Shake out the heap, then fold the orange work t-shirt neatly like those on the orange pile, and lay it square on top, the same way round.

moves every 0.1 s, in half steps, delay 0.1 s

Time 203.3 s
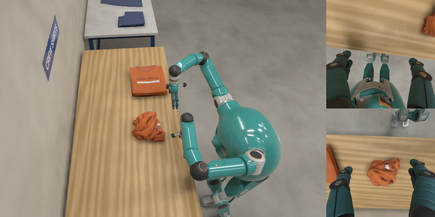C546 R524829581500600499522499402126t500425646i512574647m488574647e573787636 L539847500501600500479500598126t500575645i512426647m488426647e550796427

hold
B500498500
B500494499
B500488497
B500482495
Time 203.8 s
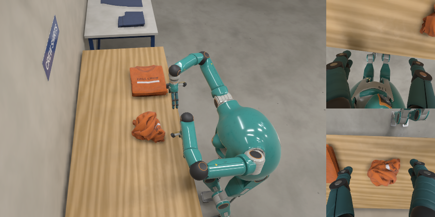C546 R524829582500600499521499402126t500425646i512574647m488574647e572787637 L539847501501600500479500598126t500575645i512426647m488426647e550796428

B500477494
B500472493
B500469492
B500466492
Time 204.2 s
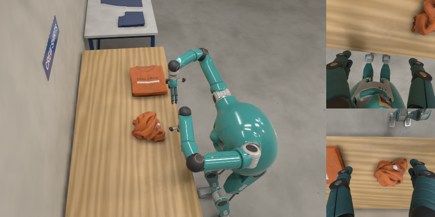C546 R523829595500600499520499402126t500425646i512574647m488574647e573787647 L536847514501600500481500598126t500575645i512426647m488426647e546796438

B499465491
B499464491
B500465491
B500466492
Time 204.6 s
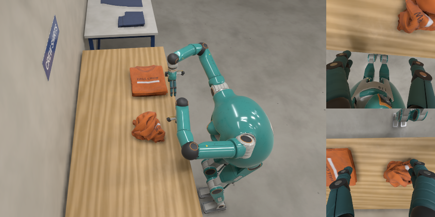C546 R523829613500600499517499401126t500425646i512574647m488574647e573787663 L534847531501600500484500599126t500575645i512426647m488426647e541796455

B500469492
B500473493
B500478494
B500483496
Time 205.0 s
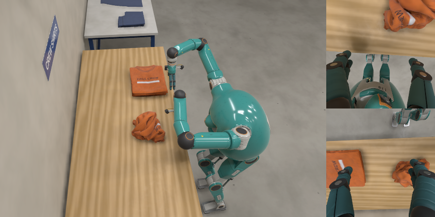C546 R522830629500600499514499401126t500425646i512574647m488574647e574787680 L531847548501600500486500599126t500575645i512426647m488426647e537796473

B500489497
B500495499
hold
hold
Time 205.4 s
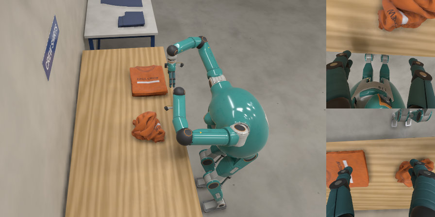C546 R522830633500600499514499401126t500425646i512574647m488574647e574787684 L531847551501600500486500599126t500575645i512426647m488426647e536796477

hold
hold
R493502522501500498500
R485502542
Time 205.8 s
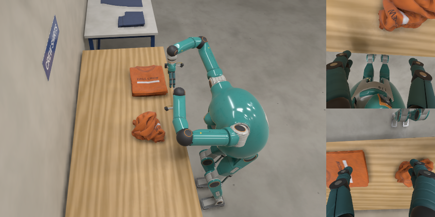C546 R522829633500600499514499401126t500425646i512574647m488574647e574787683 L531847551501600500486500599126t500575645i512426647m488426647e536796477

R478504557502500497500
R475506567505500497500
R473506576505500497500
R471506579505500497500
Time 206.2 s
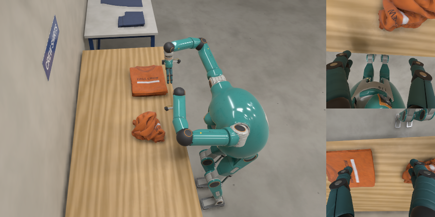C546 R517830646502600502514501401126t500425646i512574647m488574647e574792686 L531847551501600500486500599126t500575645i512426647m488426647e536796477

R469506585507500498500
R469506588507500498500
R468504589507500495500
R468504589507500495500
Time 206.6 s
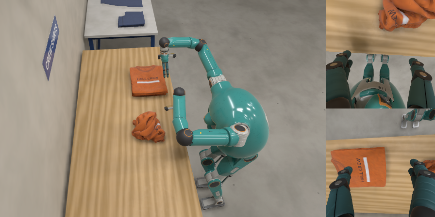C546 R510832664505600505514504401126t500425646i512574647m488574647e575795687 L531847551501600500486500599126t500575645i512426647m488426647e536796477

R469504585507500498500
R469504580507500498500
R470502576507500498500
R473502570506500499500
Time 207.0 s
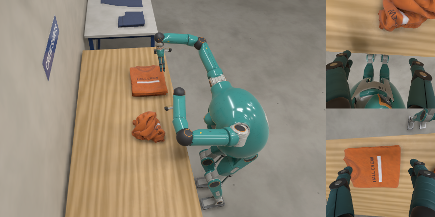C546 R504833683508599509514507401126t500425646i512574647m488574647e573789684 L531847551501600500486500599126t500575645i512426647m488426647e536796477

R476504560506498499500
R482502549
R489500527503500500500
R495500509
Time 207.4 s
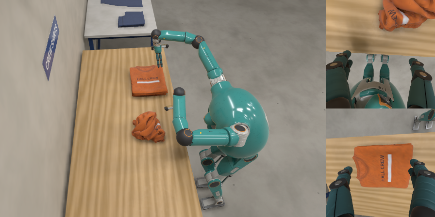C546 R499833695509599511515510402126t500425646i512574647m488574647e568783678 L531847551501600500486500599126t500575645i512426647m488426647e536796477

hold
hold
R503498487496494505500t500504500i500496500m500496500 L494500501t500496500i500504500m500504500
R507496472492488507500t500512500i500488500m500488500 L488502498t500488500i500512500m500512500
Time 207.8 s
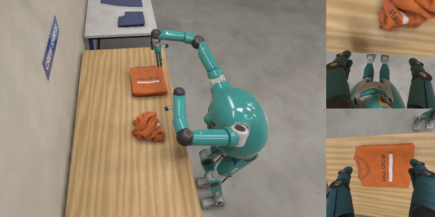C546 R499833694507599511516510402126t500426646i512573647m488573647e569783678 L530847551501600500486500599126t500574646i512427647m488427647e536796477

R510494465490484510500 L486502499t500488500i500512500m500512500
R511494460489484511500t500510499i500490499m500490499 L483502499t500490500i500511500m500511500
R512494456486480512500t500501501i500499500m500499500 L480502499t500493500i500511500m500511500
R513494452484478513500t500510503i500492502m500492502 L478502498t500494500i500504500m500504500
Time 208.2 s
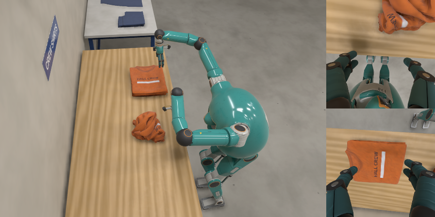C546 R501832687499600504526505404105t500438646i512560647m488560647e573790684 L527847551501600500486500599104t500562646i512440647m488440647e536797477

R513492449483478515500t500499500i500498500m500498500e509574527 L477502500t500495500i500504500m500504500
R513492444483476515500t500501498e511558519 L476502499t500501500
R515490443482474516500t500499498i500503499m500503499e514542514 L476502499t500493501i500511500m500511500
R516490441482474516500t500511501i500492501m500492501e516540512 L476504499t500498500i500502500m500502500
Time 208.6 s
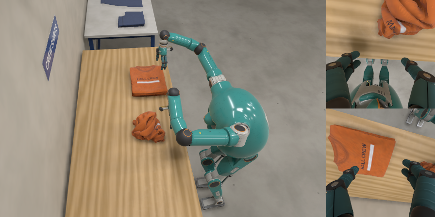C546 R504830675488599492543498410101t500440646i512557647m488557647e575805690 L522847550501600500486500599095t500558646i512445647m488445647e535798477

R514490440482472516500t500501500i500500499m500500499e515530510 L474502500t500496500i500502500m500502500
R513490439481472518500i500501499m500501499e514528508 L473502499t500500499i500497500m500497500
R514490440481472518500i500504499m500504499e512532507 L472504496
R516488438481472518500e508538506 L474502497500500503500
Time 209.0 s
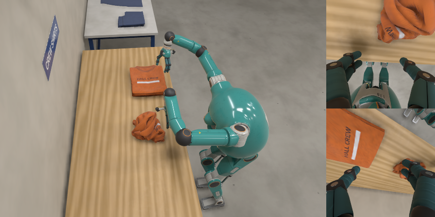C546 R506827662478594476561494421097t500442646i512557647m488557647e579812693 L516848550501600500486500599088t500554646i512449647m488449647e535799478

R516492438481472518500 L476504499
R514488440481472518500 L473500499
R512492443482474516500 L473506499
R512490446483476515500 L476502499
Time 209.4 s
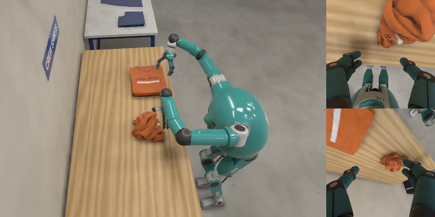C546 R510825648472587458576494436100t500441646i512558647m488558647e580820693 L511849550500600500486500599089t500554646i512448647m488448647e534799479

R511490447483476515500 L477502500
R511492450483478515500 L480502499
R510494455486480514500 L480502499
R509494459487480513500 L481502498
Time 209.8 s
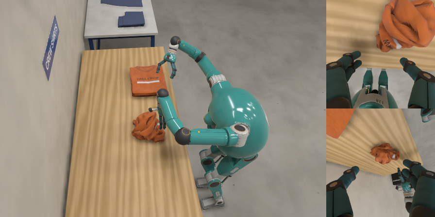C546 R512822636471577443588497452100t500441646i512558647m488558647e579828693 L505849550500600500487500599089t500554646i512448647m488448647e534800481

R509494463489482511500 L484502498
R506494469491486508500 L487502500
R504496482493492505500 L492500501
L497500500
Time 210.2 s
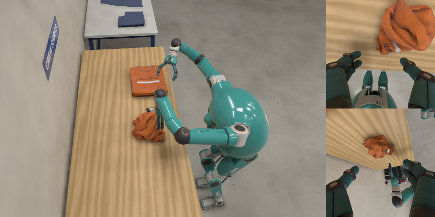C546 R514821629472571435592500461100t500441646i512558647m488558647e578830692 L503850550500600500487500599089t500554646i512448647m488448647e534800482

hold
R500500500
L500502500t500495500i500503500m500503500
L501514498t500487500i500511500m500511500
L501528498
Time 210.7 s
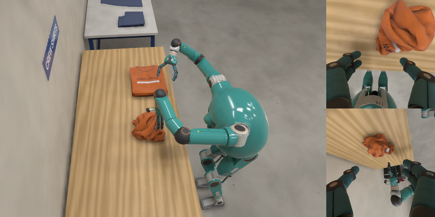C546 R514821629472571435592500461100t500441646i512558647m488558647e578831692 L503850550500600500487500599088t500553646i512448647m488448647e534800482

L500538497i500511500m500511500
L501544496t500496500i500511500m500511500
L502550497t500497500i500510500m500510500
L502554497t500496500i500505500m500505500
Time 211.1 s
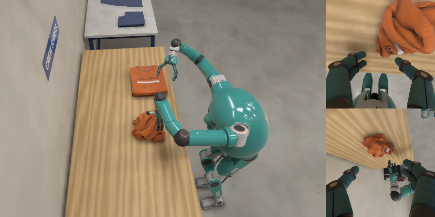C546 R514821629472571435592500461100t500441646i512558647m488558647e578831692 L503857549500600500487500599063t500541646i512461647m488461647e533804481

L501558496t500495500i500504500m500504500
L501558496t500495500
L502556497t500499500
L504556495t500495499i500504499m500504499
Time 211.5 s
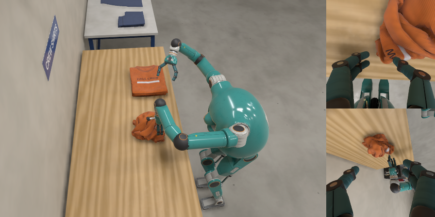C546 R514821629472571435592500461100t500441646i512558647m488558647e578831692 L503869548500600500487500599052t500536646i512467647m488467647e533811479

L501552496t500498500i500500499m500500499
L501548496t500498500
L501540496499500502500
L502532497
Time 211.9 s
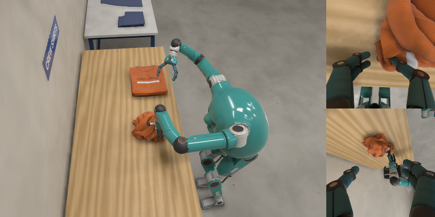C546 R514821629472571435592500461100t500441646i512558647m488558647e578831692 L504881547500600500487500599048t500533645i512469646m488469646e533817478

L501518498
L500508500
hold
hold
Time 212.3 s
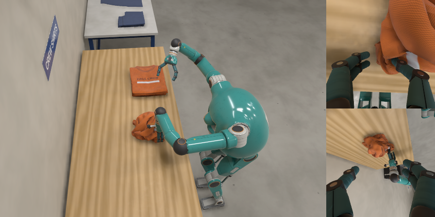C546 R514821629472571435592500461100t500441646i512558647m488558647e578831692 L504885547500600500487500599048t500533645i512468646m488468646e533819478

Lt500496500i500504500m500504500
Lt500495500
Lt500495500i500504500m500504500
Lt500495500i500504500m500504500
Lt500495500i500504500m500504500
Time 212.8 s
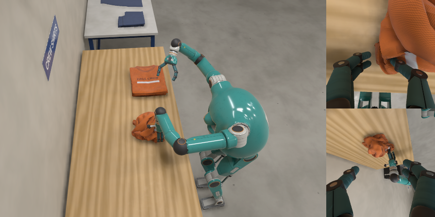C546 R514821629472571435592500461100t500441646i512558647m488558647e578831692 L504885547500600500487500599040t500529646i512472646m488472646e533819478

Lt500495500i500504500m500504500
Lt500495500i500504500m500504500
Lt500495500i500504501m500504501
Lt500495500i500504501m500504501
